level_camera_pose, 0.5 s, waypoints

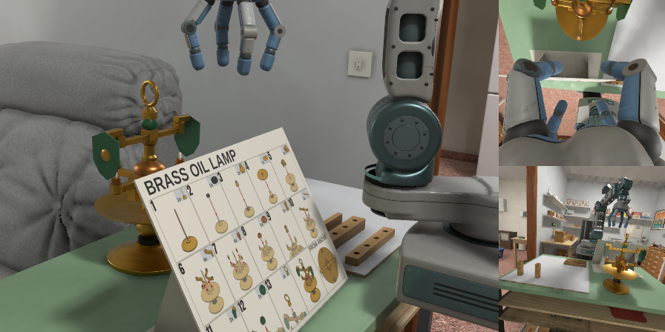R -22 108 1051, -1 100 -1, 95 1 32, 94, tips 0 -57 158, 56 0 158, 0 57 158, -57 0 158. Base. Camera 498, 1 26 96, 100 -4 0
R494527513499600499595501532094t500500500i500500500m500500500r500500500 B500500500

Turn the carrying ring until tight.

done
